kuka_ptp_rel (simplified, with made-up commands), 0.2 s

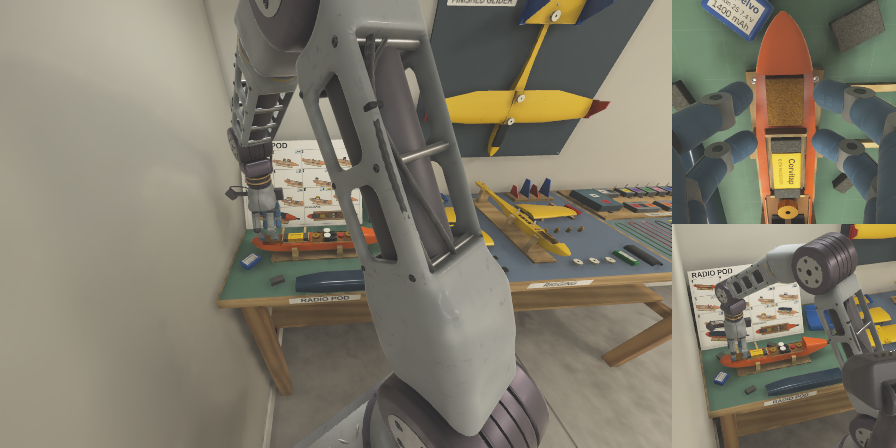R joints -6 27 103 0 49 32, 831 53 956, 0 0 -100, 90 -44 0, 37, tips 18 -27 147, 18 27 147, -18 27 147, -18 -27 146. Torso joints 383. Base. Head -30 38. Camera 296 146 1368, 68 -40 -61, -51 -86 0

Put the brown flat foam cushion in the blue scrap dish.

PTP_REL {A1 0.03, A2 0.29, A3 0.24, A4 0.00, A5 -0.53, A6 -0.03}
GRIP(36.9)
SET_thumb({thumb_x 0.0, thumb_y 1.0, thumb_z 0.0})
